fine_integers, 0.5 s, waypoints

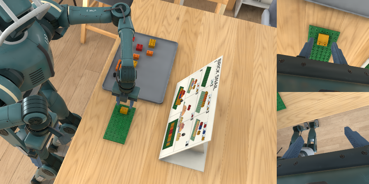R 325 -354 326, 0 0 -100, 0 -100 0, 110. L 462 47 57, 0 0 -100, 100 2 0, 47. Base. Camera 645 -718 1241, -10 58 -81, 96 28 8
32515,-35422,32560,-31411,0,3,11000,46156,4724,5673,-21979,-22441,92,4744,0,0,0

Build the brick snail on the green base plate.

32498,-35410,32563,-31414,0,-3,11000,42457,14158,9031,-21978,-22421,82,4744,-16,10,1
